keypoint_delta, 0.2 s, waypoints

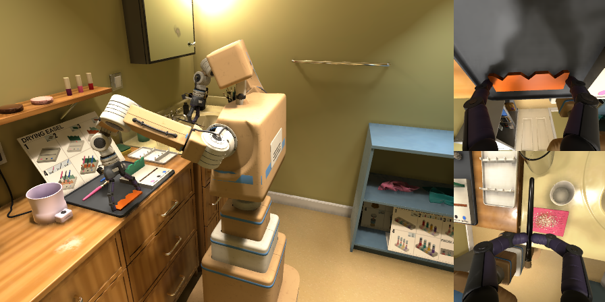R -188 492 1464, -26 95 -17, 32 25 91, 3, tips 0 -10 130, 0 10 130. L -393 621 966, 28 95 -11, 37 0 93, 126, tips 0 71 145, 0 -73 146. Base. Camera 640, 0 41 91, 100 1 0

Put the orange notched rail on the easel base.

R502500494501501504499499496t500507495i500488492 L500496500495501487505499513t500489503i500516505 B500501500
